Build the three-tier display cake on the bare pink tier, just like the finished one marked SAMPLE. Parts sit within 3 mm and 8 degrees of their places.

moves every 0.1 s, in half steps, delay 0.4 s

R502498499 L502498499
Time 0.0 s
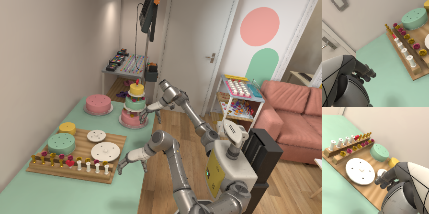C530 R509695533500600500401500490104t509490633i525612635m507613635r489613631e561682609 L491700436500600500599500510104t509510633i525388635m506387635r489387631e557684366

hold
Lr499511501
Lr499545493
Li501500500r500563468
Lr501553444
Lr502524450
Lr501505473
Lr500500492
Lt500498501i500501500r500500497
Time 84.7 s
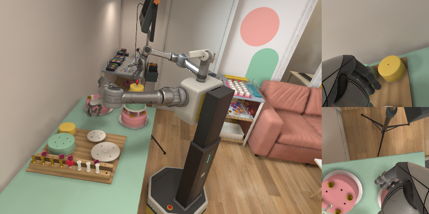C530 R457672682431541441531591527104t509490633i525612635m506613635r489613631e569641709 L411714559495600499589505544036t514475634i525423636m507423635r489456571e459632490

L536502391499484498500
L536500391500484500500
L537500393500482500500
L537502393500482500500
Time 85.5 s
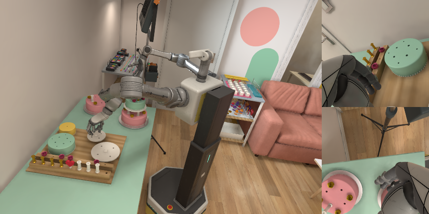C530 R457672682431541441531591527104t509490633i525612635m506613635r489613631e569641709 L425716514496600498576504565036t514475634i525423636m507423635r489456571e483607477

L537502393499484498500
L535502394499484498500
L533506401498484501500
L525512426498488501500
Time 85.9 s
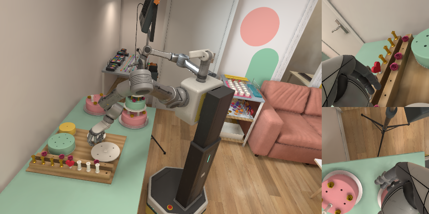C530 R457672682431541441531591527104t509490633i525612635m506613635r489613631e569641709 L432717492497600497568504573036t514475634i525423636m507423635r489456571e493599476

L518518452500492500500
L510514477
hold
hold
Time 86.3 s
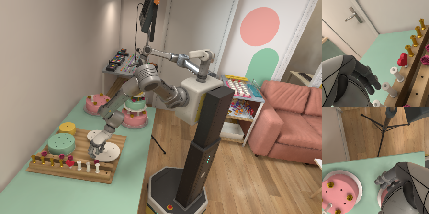C530 R457672682431541441531591527104t509490633i525612635m506613635r489613631e569641709 L439719471497600497559504580036t514475634i525423636m507423635r489456571e497595477

hold
hold
L503516500
L502534499
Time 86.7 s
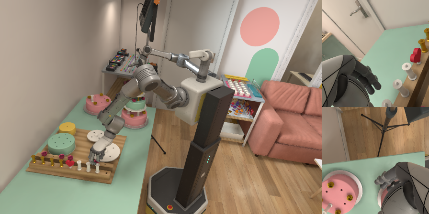C530 R457673682431541441531591527104t509490633i525612635m506613635r489613631e569641709 L440721467498600497558504582036t514475634i525423636m507423635r489456571e496596476

L502542499
L500540500
L503536500
L504532502
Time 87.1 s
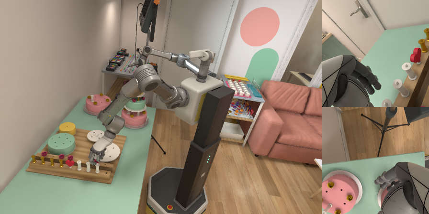C530 R457672682431541441531591527104t509490633i525612635m506613635r489613631e569641709 L441723467498600497558504582036t514475634i525423636m507423635r489456571e493598476

L503520500
L503506500
hold
Lt500498500i500502500m500502500
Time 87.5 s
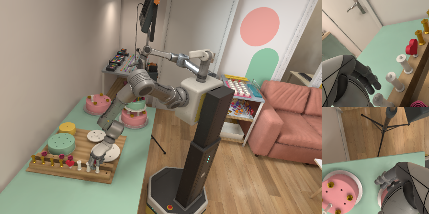C530 R457672682431541441531591527104t509490633i525612635m506613635r489613631e569641709 L440732466498600497558504582036t514475634i525423636m507423635r489456571e488604475

Lt501495500i500505500m500505500
Lt501495500i500505500
Lt501495500i500506500m500505500
Lt501496500i500506500m500505500
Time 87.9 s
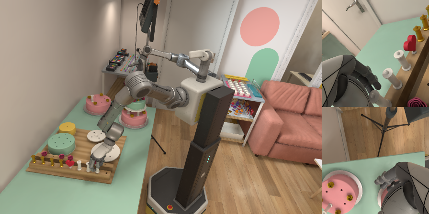C530 R457672682431541441531591527104t509490633i525612635m506613635r489613631e569641709 L440734467498600497558504582036t514475634i525423636m507423635r489456571e487605475

Lt501496500i500506500m500505500
Lt501497500i500506500m500505500
Lt501496500i500506500m500505500
Lt501496500i500506500m500505500
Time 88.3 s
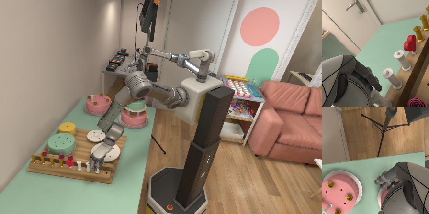C530 R457672682431541441531591527104t509490633i525612635m506613635r489613631e569641709 L440734467498600497558504582024t515469634i525430636m507429635r489456571e487605475

Lt500499500i500506500m500505500
Lt500498499i500502499m500501499
Lt501492498i499504498m500502498r500500499
Lt501486496i499504497m500504497r500500497
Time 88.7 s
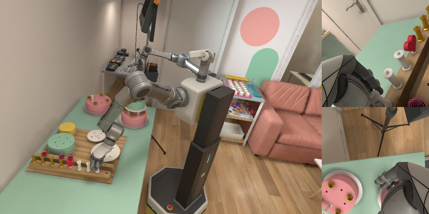C530 R457672682431541441531591527104t509490633i525612635m506613635r489613631e569641709 L440734467498600497558504582013t516466634i525437636m507436636r489456571e487605475

Lt501486496i499506498
L503494500t501487496i499507498m499506498r500500497
L503476500t501488497r500500497e515490496
L503454500t501488497r500500497e530474496
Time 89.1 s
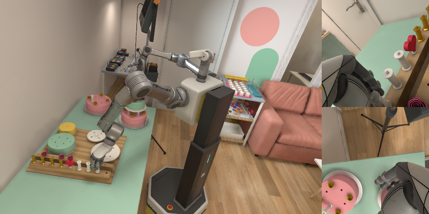C530 R457672682431541441531591527104t509490633i525612635m506613635r489613631e569641709 L440734467498600497558504582011t516465634i526439636m507437635r489456570e487605475

L503436500t501488497r500500497e541460500
L502430506t501488496m500505498r500499497
L495432532500504500500t501488496i498507497r500499497
L485438561500510500500t501488496r500499497
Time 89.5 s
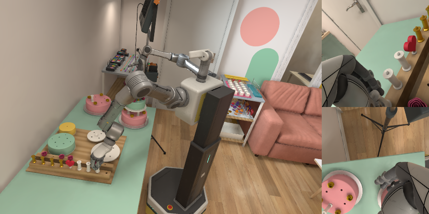C530 R457672682431541441531591527104t509490633i525612635m506613635r489613631e569641709 L440731467498600497558504582010t516464634i526439636m506438635r489456566e490602475

L478456587500514500500t501488496r500499498
L475474603500516500500t501488497
L473484609500516500500t501488497r500498499
L471486611500518500500t501488497
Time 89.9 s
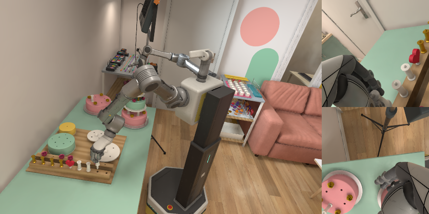C530 R457672682431541441531591527104t509490633i525612635m506613635r489613631e569641709 L439717471497600496559504581009t516464634i526439636m506438635r489455562e498594476

L473486609503518500500t501488496e461540496
L474486611503518500500t501488496
L474486611501516502500t501488496
L474486611500516500500t501488496
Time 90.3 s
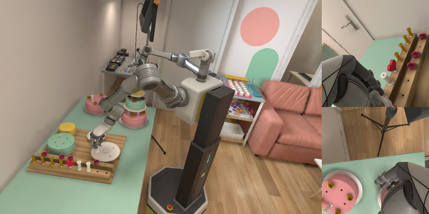C530 R457673682431541441531591527104t509490633i525612635m506613635r489613631e569641709 L433712492497600496568505574010t516464634i526439635m506438635r489454561e494597477

L474486611500516500500t500488496
L473486609500518500500t500488497
L473486609501518502500t500488497
L473486609501518502500t500488497
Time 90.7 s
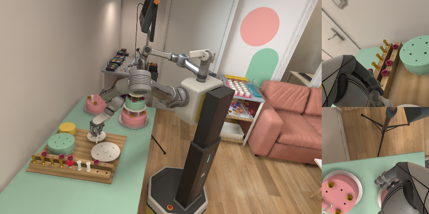C530 R457672682431541441531591527104t509490633i525612635m506613635r489613631e569641709 L427710515497600497576505565010t516464634i526439635m506438635r489453560e484606477

L473484609501516502500t500488496
L474486608501516502500t500488496
L474486611501518502500t500488496
L474486611500518500500t500488496
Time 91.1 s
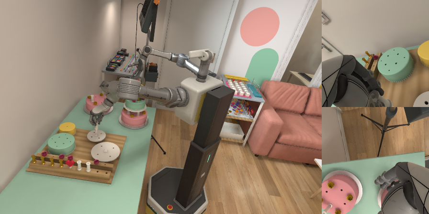C530 R457672682431541441531591527104t509490633i525612635m506613635r489613631e569641709 L421707537497600497583504555010t516464634i526439635m506438635r489453560e470619481

L476484610500516500500t500488496e441556576
L476484610501516502500t500488496
L473484609501518502500t500488496
L474486608501518502500t500488497
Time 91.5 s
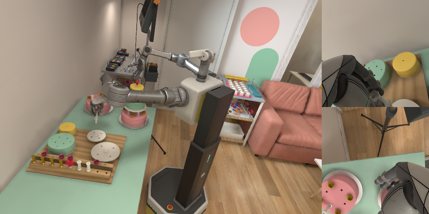C530 R457672682431541441531591527104t509490633i525612635m506613635r489613631e569641709 L415704560496600498589504544010t516464634i526439635m506438635r489453560e457634492

L474486608501518502500t500488497
L474486608501516502500t500488496
L473484609501516502500t500488496
L473484609501518502500t500488496
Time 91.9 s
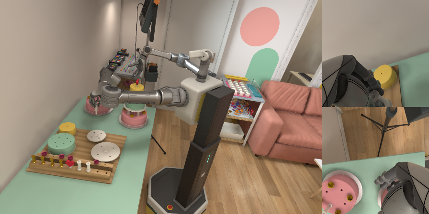C530 R457672682431541441531591527104t509490633i525612635m506613635r489613631e569641709 L409702583497600498594504534010t516464634i526439635m506438635r489453560e447643509

L473484609503518503500t500488496
L473486609503516503500t500488496
L473486609501516502500t500488496
L474486608501518502500t500488497
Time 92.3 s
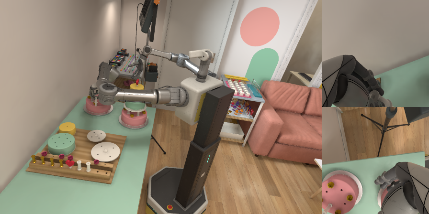C530 R457672682431541441531591527104t509490633i525612635m506613635r489613631e569641709 L402699606497600498597503522010t516464634i526439635m506438635r489453560e441647527

L473486609503518503500t500488497
L473492607503516503500t500488496
L473510604503516503500t500488496
L475530600503516503500t500488496
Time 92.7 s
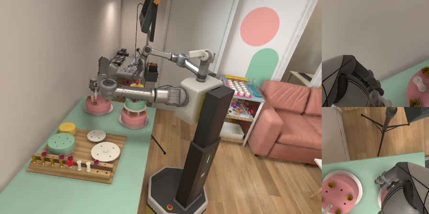C530 R457672682431541441531591527104t509490633i525612635m506613635r489613631e569641709 L396696629497600499599503510010t516464634i526439635m506438635r489453560e440649547

L478552587501514502500t500488496
L480566570503512503500t499488496
L488566543t499488496
L494554518503504503500t499488496
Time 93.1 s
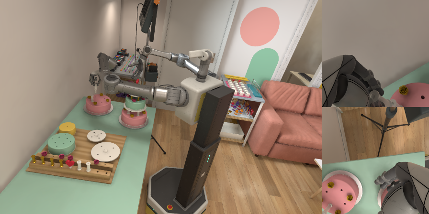C530 R457672682431541441531591527104t509490633i525612635m506613635r489613631e569641709 L391697651497600499600503498010t516464634i526439635m506438635r489453560e442650568

L497530503t499488496
Lt499488497
Lt499488497
L503498497t499488496
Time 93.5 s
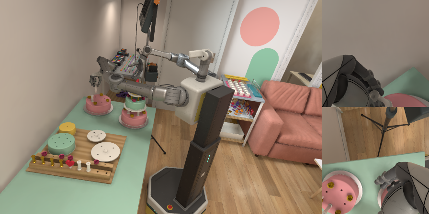C530 R457673682431541441531591527104t509490633i525612635m506613635r489613631e569641709 L387709664496600500600504492010t516464634i526439635m506438635r489453560e446656579

L503500497t499487496
L503508497t499488496
L502516496t499488496
L503524497t499488496e507524512
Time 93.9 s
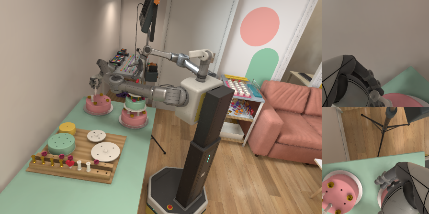C530 R457672682431541441531591527104t509490633i525612635m506613635r489613631e569641709 L386712664496600500599504491010t516464634i526439635m506438635r489453560e446657579

L503528497t499488496
L503532497t499488496
L503530497t499488496
L504530499t499488496
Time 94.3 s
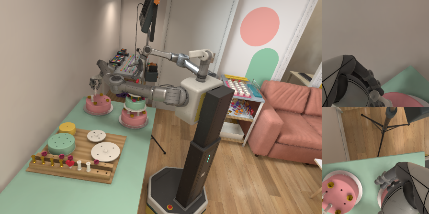C530 R457672682431541441531591527104t509490633i525612635m506613635r489613631e569641709 L386714664495600500599505491010t516464634i526439635m506438635r489453560e446659579

L504526499t499491497i499505498m500504498
L504516499t500497499i500502499m500501499
Lt500501500i500499500m500499500
hold
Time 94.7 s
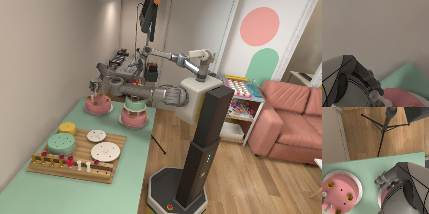C530 R457672682431541441531591527104t509490633i525612635m506613635r489613631e569641709 L386721664496600500599504491010t516464634i526439635m506438635r489453560e447663579

Lt500501500i500499500m500499500
Lt500501500i500499500m500499500
Lt500503500i500497500m500497500
Lt499506500i500491500m500491500r500501503
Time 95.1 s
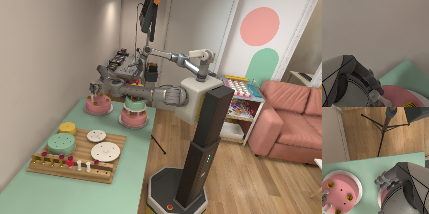C530 R457672682431541441531591527104t509490633i525612635m506613635r489613631e569641709 L386724664495600500599505491012t516465634i526437636m506436635r489453560e447664579

Lt499509500i499488500m500489500r500503506
Lt499506500m500492500r500503507
Li500496500r500502507
hold
L502492499r500500503
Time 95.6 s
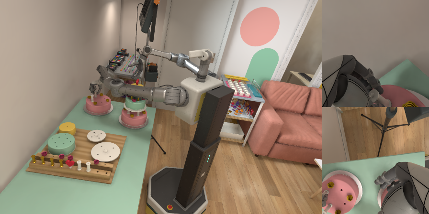C530 R457673682431541441531591527104t509490633i525612635m506613635r489613631e569641709 L386725664496600500599504491023t515470634i526431635m506430635r489454562e447664579

L503472497
L505450491500498500500t500501500i500499500m500499500r500500501
L511434466500494500500
L516434438500492500500
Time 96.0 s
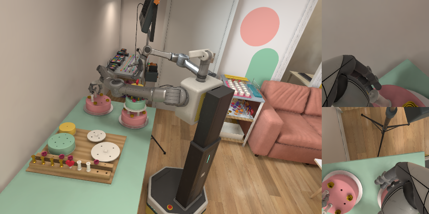C530 R457672682431541441531591527104t509490633i525612635m506613635r489613631e569641709 L386725664496600500599504491034t515474634i526425635m506425635r489457570e447664579

L519456410500488500500
L524482393499486498500
L526496386500484497500e484506405
L526500386500484497500e490506408
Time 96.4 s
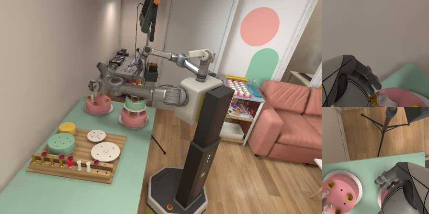C530 R457673682431541441531591527104t509490633i525612635m506613635r489613631e569641709 L387715660495600500600505494035t514475634i526424636m506424635r489457571e444658571

L525500385499484498500
L526502386499484498500
L526502386499484498500
L526504386497484497500
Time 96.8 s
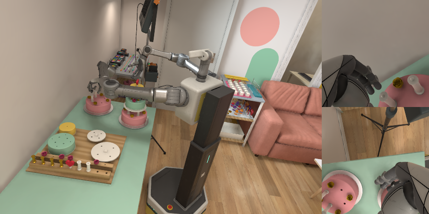C530 R457672682431541441531591527104t509490633i525612635m506613635r489613631e569641709 L392711638495600501600505504035t514475634i526424636m506424635r489457571e440657550

L526504386497484497500
L526504386499484498500
L526504386499484498500
L526502386499482498500
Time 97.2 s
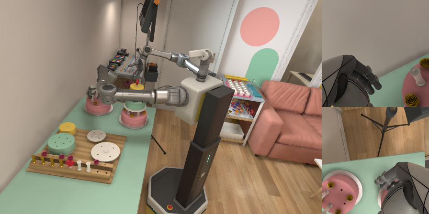C530 R457672682431541441531591527104t509490633i525612635m506613635r489613631e569641709 L397712615495600500599505515035t514475634i526424636m506424635r489457571e441654530

L526502386499482498500
L526504386499484498500
L526504386499484498500
L526502386499484498500
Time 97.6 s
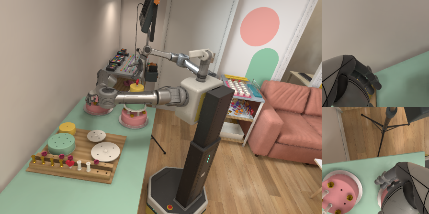C530 R457672682431541441531591527104t509490633i525612635m506613635r489613631e569641709 L401713592495600500597505525035t514475634i526424636m506424635r489457571e446648511

L525502387499484498500
L525502387499484498500
L526502389499484498500
L526502389500484500500
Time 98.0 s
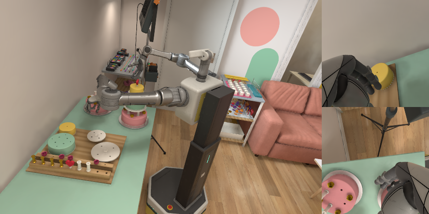C530 R457672682431541441531591527104t509490633i525612635m506613635r489613631e569641709 L406714569496600499593505537035t514475634i526424636m506424635r489457571e454639495

L526502389500484500500
L526502386497484500500
L525502387497484500500
L525502387500484500500
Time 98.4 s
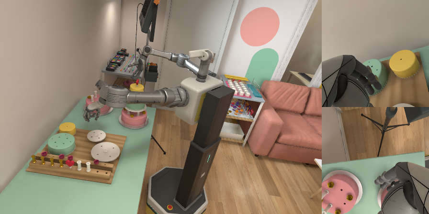C530 R457672682431541441531591527104t509490633i525612635m506613635r489613631e569641709 L411715546496600498588504547035t514475634i526424636m506424635r489457571e465626484

L526502389500484500500
L527502388499484498500
L526502389499484498500e539462494
L525500387500484500500e537468495
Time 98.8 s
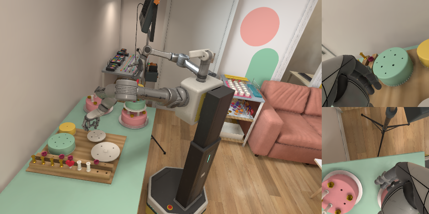C530 R457672682431541441531591527104t509490633i525612635m506613635r489613631e569641709 L416716523496600498582505557035t514475634i526424636m506424635r489457571e477612479

L525500387500484500500
L525502387498484501500
L526504392498484501500
L523506399500486500500
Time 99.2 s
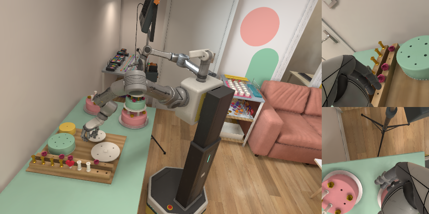C530 R457673682431541441531591527104t509490633i525612635m506613635r489613631e569641709 L421717500497600498576504565035t514475634i526424636m506424635r489457571e486602478

L520512422499488498500
L514518450
L507514477
L504504492498498501500
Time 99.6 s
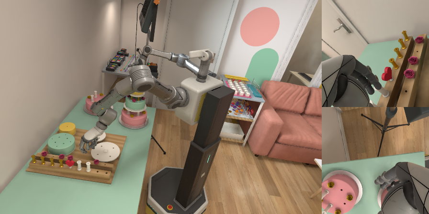C530 R457672682431541441531591527104t509490633i525612635m506613635r489613631e569641709 L425718477497600497568504573035t514475634i526424636m506424635r489457571e491597479

L503498500
hold
L504500502
L503516500
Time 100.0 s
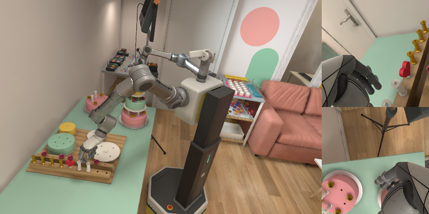C530 R457672682431541441531591527104t509490633i525612635m506613635r489613631e569641709 L427721467498600497565504576035t514475634i526424636m506424635r489457571e490598479

L502532499
L502540499
L503540500
L504538502
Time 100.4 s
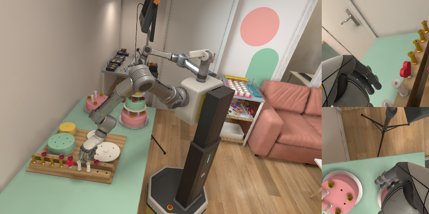C530 R457672682431541441531591527104t509490633i525612635m506613635r489613631e569641709 L427722468497600497564505577035t514475634i526424636m506424635r489457571e489599478

L503532500
L503518500
L503506500
hold
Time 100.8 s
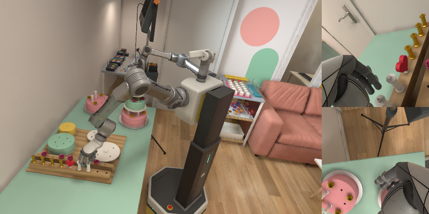C530 R457673682431541441531591527104t509490633i525612635m506613635r489613631e569641709 L427730467497600497564504577035t514475634i526424636m506424635r489457571e484605478

Lt500499500i500502500m500501500
Lt501496500i500505500m500504500
Li500505500
Lt501496500i500506500m500504500
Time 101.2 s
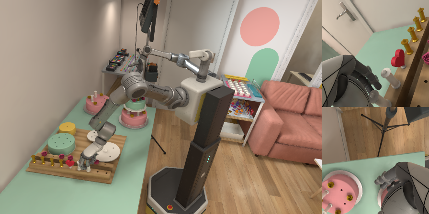C530 R457672682431541441531591527104t509490633i525612635m506613635r489613631e569641709 L427734468497600497564504577035t514475634i526424636m506424635r489457571e482607477

Lt500497500i500506500m500504500
Lt500497501i500506500m500504501
Lt500497501i500506500m500504501
Lt501496500i500506500m500505500
Lt501494500i500506500m500506500
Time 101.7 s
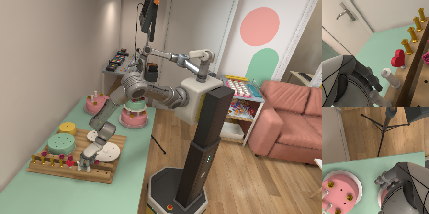C530 R457672682431541441531591527104t509490633i525612635m506613635r489613631e569641709 L427734468497600497564504577025t515471634i526430636m506428635r489457571e482607477

Lt501494500i500506500m500506500
L504498499t500499500i499502500m500506500
Lt500496499i499503499m500502499
Lt501491497i499505498m500503497r500500499
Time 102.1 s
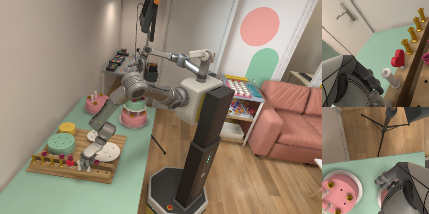C530 R457672682431541441531591527104t509490633i525612635m506613635r489613631e569641709 L427734468497600497564504577015t516467634i526438636m506434636r489457571e482607477

Lt502486496i499506498m500504497r500500497
L503496500t501487496
L503476500t501487497i498507498m500506498r500500497
L503454500t501488496i498508497r500500497
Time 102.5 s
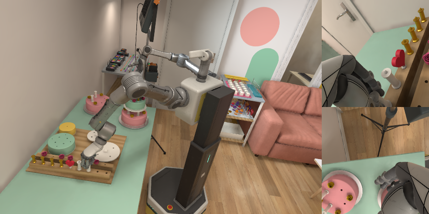C530 R457672682431541441531591527104t509490633i525612635m506613635r489613631e569641709 L427734467497600497564505577011t516466635i526440636m506437636r489457571e482607477

L504436502t501487496r500500497
L502430509500502500500t501487496r500500497e538458503
L498430535500506500500t501486496r500499497
L493440568502510499500t501486496r500499497
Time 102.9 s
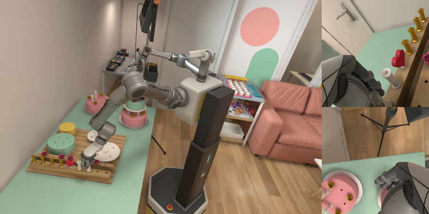C530 R457673682431541441531591527104t509490633i525612635m506613635r489613631e569641709 L427731467497600496564505577010t516464634i526440636m507437636r489457567e484604478

L490462593502514499500t501486496m500506497r500499497
L489480607500516500500t501486496r500499498
L488492613500516500500t501486496
L488494613501516502500t501486495r500498499
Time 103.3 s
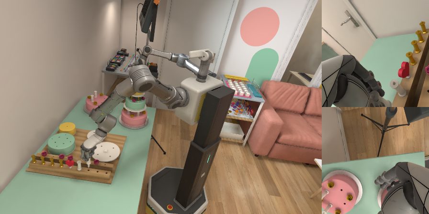C530 R457672682431541441531591527104t509490633i525612635m506613635r489613631e569641709 L427718472497600496566505575009t516464634i526441636m507437636r489456563e492596479

L489494614501516502500t501486495
L491492616501516502500t501486496
L489492614502516499500t501486496
L488494613502516499500t501486496
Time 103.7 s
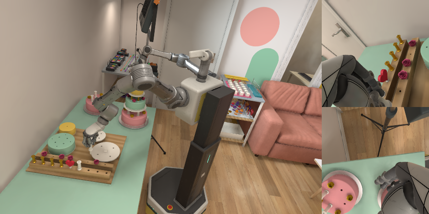C530 R457673682431541441531591527104t509490633i525612635m506613635r489613631e569641709 L424714494497600496574505567009t516464634i526441636m507437635r489455561e488599479

L488494613500518500500t501486496
L488494613501518502500t501486496
L488492615501516502500t501486496
L489492614500516500500t501486496
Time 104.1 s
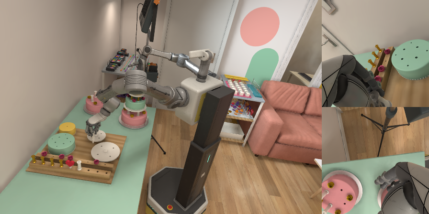C530 R457672682431541441531591527104t509490633i525612635m506613635r489613631e569641709 L421713518497600497581504558009t516464634i526441636m507437635r489453560e479608479

L488492613500516500500t501486496
L488494613501516502500t501486496e437580549
L488494613501516502500t501486496e438572563
L489492614501518502500e443568567
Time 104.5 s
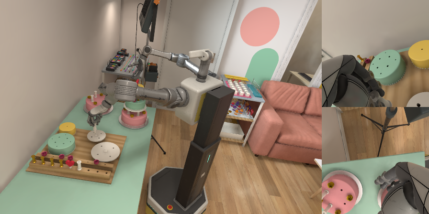C530 R457672682431541441531591527104t509490633i525612635m506613635r489613631e569641709 L418712541496600497587505549009t516464634i526441636m507437635r489453560e467624483

L491492613500518500500
L491494613500516500500
L488494613501516502500
L488494613501516502500
